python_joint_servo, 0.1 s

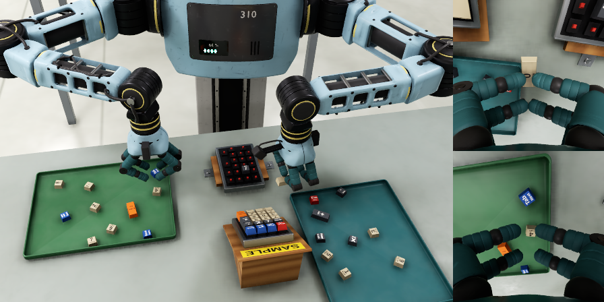R joints 89 59 -94 134 81 -84 -19, 367 -168 41, 10 2 -99, -7 100 1, 14, tips 19 -15 109, 19 15 109, -19 15 109, -19 -15 109. L joints 89 45 -92 123 -92 93 -84, 375 138 48, -2 8 -100, -95 -31 -1, 6, tips 19 11 109, 19 -11 109, -19 -8 108, -19 7 107. Torso joints 657. Base. Camera 1044 -3 781, -72 -1 -70, -1 100 0
right.servo_j([1.550, 1.035, -1.641, 2.336, 1.406, -1.471, -0.332])
right.gripper.move(0.014)
right.move_thumb(0.019, -0.015, 0.109)
right.move_index(0.019, 0.015, 0.109)
right.move_middle(-0.019, 0.015, 0.109)
right.move_ring(-0.019, -0.015, 0.109)
left.servo_j([1.549, 0.793, -1.605, 2.143, -1.611, 1.618, -1.471])
left.gripper.move(0.006)
left.move_thumb(0.019, 0.011, 0.109)
left.move_index(0.019, -0.011, 0.109)
left.move_middle(-0.019, -0.008, 0.108)
left.move_ring(-0.019, 0.007, 0.107)
torso.move(0.657)
base.move(0.000, 0.000, 0.000)

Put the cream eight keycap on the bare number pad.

right.servo_j([1.540, 1.350, -1.632, 2.316, 1.434, -1.456, -0.616])
right.move_thumb(0.019, -0.016, 0.109)
right.move_ring(-0.019, -0.015, 0.108)
left.servo_j([1.536, 0.681, -1.602, 2.271, -1.602, 1.628, -1.292])
left.gripper.move(0.000)
left.move_thumb(0.019, 0.008, 0.108)
left.move_index(0.019, -0.007, 0.106)
left.move_middle(-0.019, -0.006, 0.107)
left.move_ring(-0.019, 0.008, 0.107)
